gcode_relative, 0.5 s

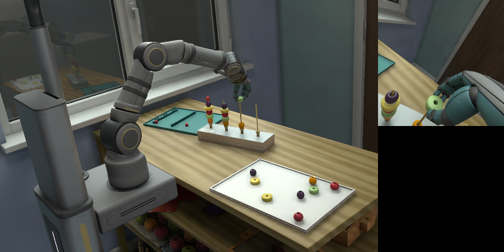R 613 47 200, -1 31 -95, 100 9 2, 22, tips 13 21 104, 21 56 105, 5 55 105. Base. Camera -477 -1148 746, 53 76 -37, 79 -61 -12

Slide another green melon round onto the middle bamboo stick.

G91 G1 X0.0 Y0.7 Z-35.3 A0.0 B0.0 C0.0 S6.4
M100 (index) -1.2 -0.9 -0.8
